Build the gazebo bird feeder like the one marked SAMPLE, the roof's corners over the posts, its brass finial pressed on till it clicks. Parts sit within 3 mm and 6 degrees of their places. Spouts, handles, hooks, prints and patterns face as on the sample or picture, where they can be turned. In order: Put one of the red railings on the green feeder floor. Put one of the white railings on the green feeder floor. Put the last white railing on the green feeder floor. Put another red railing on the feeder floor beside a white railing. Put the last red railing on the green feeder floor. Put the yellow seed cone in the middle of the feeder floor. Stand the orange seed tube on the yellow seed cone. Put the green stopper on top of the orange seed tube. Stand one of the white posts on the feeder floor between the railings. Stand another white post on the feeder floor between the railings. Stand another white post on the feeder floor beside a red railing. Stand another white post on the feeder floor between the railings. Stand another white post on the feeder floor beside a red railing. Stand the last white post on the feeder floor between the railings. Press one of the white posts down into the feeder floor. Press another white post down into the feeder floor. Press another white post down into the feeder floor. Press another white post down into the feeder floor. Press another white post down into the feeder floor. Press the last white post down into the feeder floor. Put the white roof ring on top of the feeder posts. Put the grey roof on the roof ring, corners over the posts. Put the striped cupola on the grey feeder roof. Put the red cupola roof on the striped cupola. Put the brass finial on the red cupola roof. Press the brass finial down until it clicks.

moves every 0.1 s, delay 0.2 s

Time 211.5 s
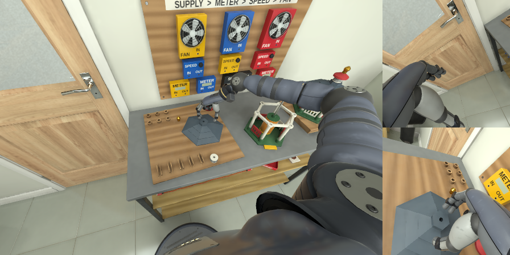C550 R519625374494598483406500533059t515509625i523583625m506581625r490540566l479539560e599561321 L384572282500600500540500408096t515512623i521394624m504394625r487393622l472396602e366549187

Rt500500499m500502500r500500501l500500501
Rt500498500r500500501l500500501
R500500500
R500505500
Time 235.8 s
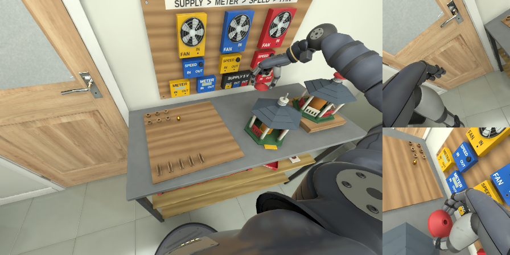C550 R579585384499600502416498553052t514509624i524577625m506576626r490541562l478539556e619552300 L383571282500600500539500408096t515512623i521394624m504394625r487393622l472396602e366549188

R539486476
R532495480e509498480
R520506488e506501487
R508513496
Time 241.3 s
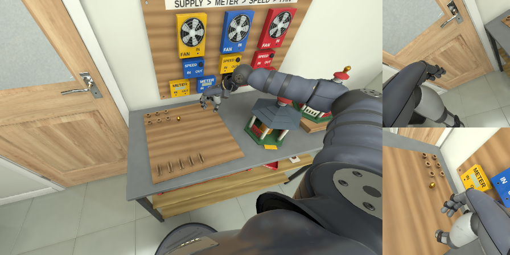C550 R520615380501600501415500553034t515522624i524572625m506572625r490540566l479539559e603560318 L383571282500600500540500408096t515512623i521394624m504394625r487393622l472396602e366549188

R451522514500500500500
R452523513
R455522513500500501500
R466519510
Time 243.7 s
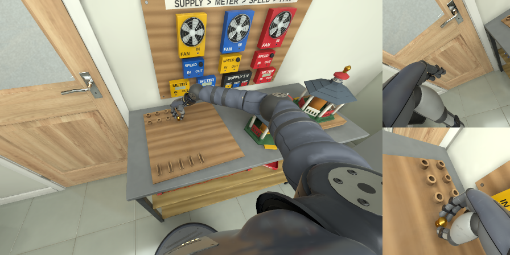C550 R483640391500600500416500554017t515528625i524561626m506559626r490540566l479539559e567575334 L383571282500600500540500408096t515512623i521394624m504394625r487393622l472396602e366549188

R502480499r500500497
R510472498t500504499
R521469497l501500499
R532468495
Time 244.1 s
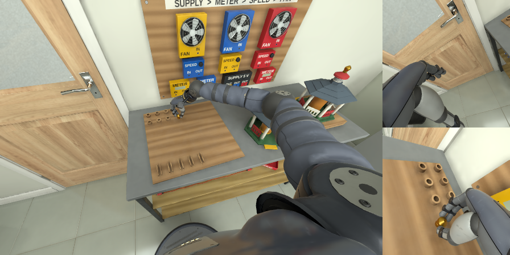C550 R483635391500600500416500554016t515530625i524561626m506560625r490540564l478539558e568573334 L383571282500600500540500408096t515512623i521394624m504394625r487393622l472396602e366549188

R540470493
R545473493
R546473493e539483483
R546474493
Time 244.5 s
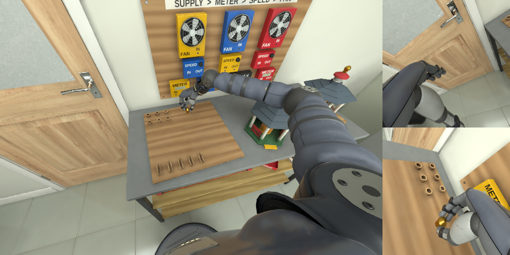C550 R496623389500600501416500555016t515530624i524561626m506560625r490540563l479539557e582567331 L383571282500600500539500408096t515512623i521394624m504394625r487393622l472396602e366549188

R547476492
R547477492
R548477493
R548477493
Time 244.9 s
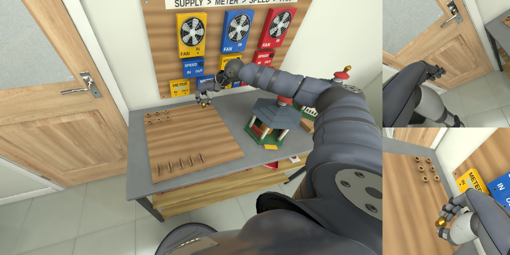C550 R518610385500600501416500555016t515530624i524561626m506560625r490540563l479539557e598561323 L383571282500600500540500408096t515512623i521394624m504394625r487393622l472396602e366549188

R548478493
R547479492
R548478492
R548478493
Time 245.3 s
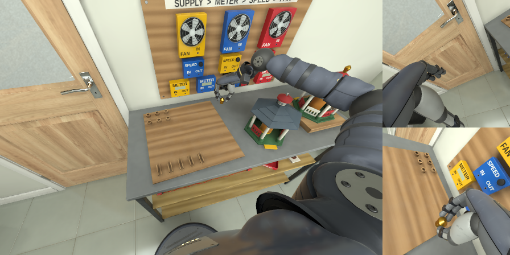C550 R539601382500600501416500555016t515530624i524561626m506560625r490540563l479539557e611556311 L383571282500600500539500408096t515512623i521394624m504394625r487393622l472396602e366549188

R548479493
R548479493
R548479492
R548479492
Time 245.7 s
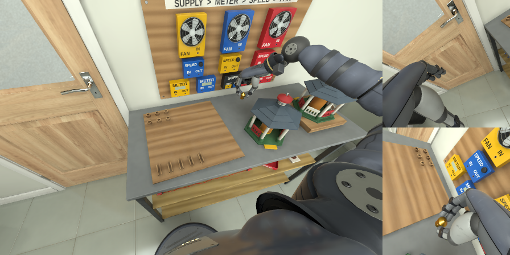C550 R560591378500600501416500555016t515530624i524561626m506560625r490540563l479539557e619552300 L383571282500600500539500408096t515512623i521394624m504394625r487393622l472396602e366549188

R548479492
R549479493
R548481493
R544484493
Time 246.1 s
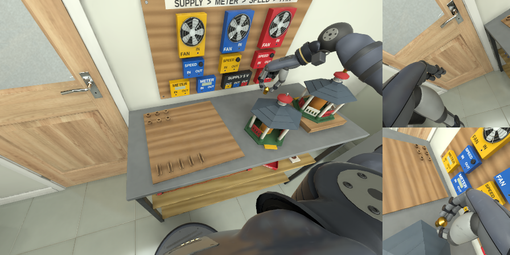C550 R578583375500600501416500554016t515530624i524561626m506560625r490540563l479539557e624549290 L383571282500600500539500408096t515512623i521394624m504394625r487393622l472396602e366549188

R537488494
R524496496
R511504498
R504506500
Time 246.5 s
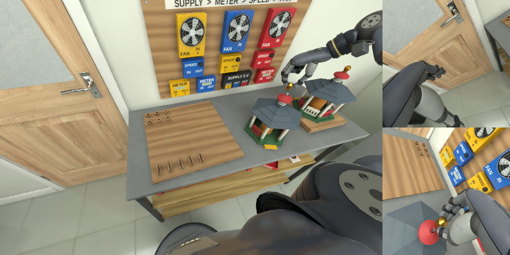C550 R599576371500600501416500555016t515530624i524561626m506560625r490540563l479539557e626548285 L383571282500600500539500408096t515512623i521394624m504394625r487393622l472396602e366549188

hold
hold
hold
R500503500500500502500
R500507501499500503500
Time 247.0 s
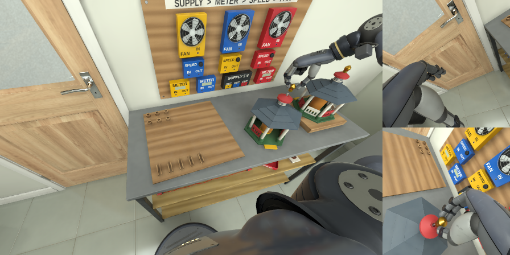C550 R601578371500600500416500554016t515530624i524561626m506560625r490540563l479539557e626548284 L383571282500600500540500408096t515512623i521394624m504394625r487393622l472396602e366549188

R501509501
R500508501500500501500
R500507500
R500506499
